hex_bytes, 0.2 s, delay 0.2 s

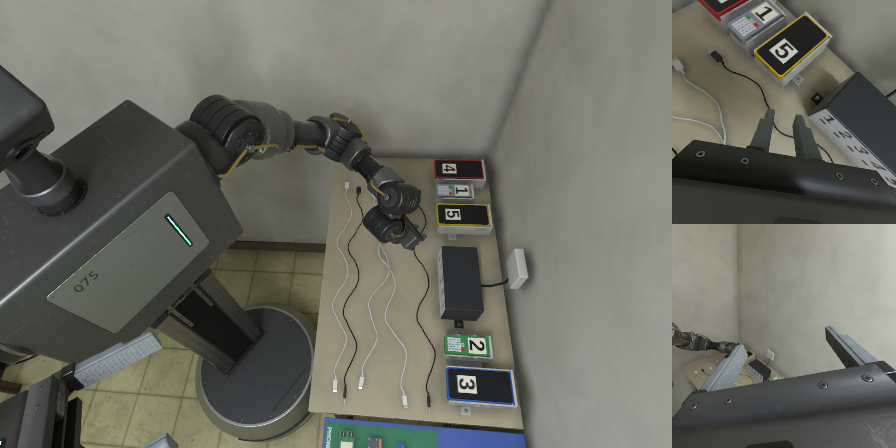R -189 358 52, 86 7 50, 49 -41 -77, 110. L 164 999 562, 54 78 31, 49 1 -87, 27. Base. Camera 1104, -6 86 51, 100 7 0

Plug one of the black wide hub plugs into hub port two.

8008008008008008000008D56BA91B96880862AC11800800800
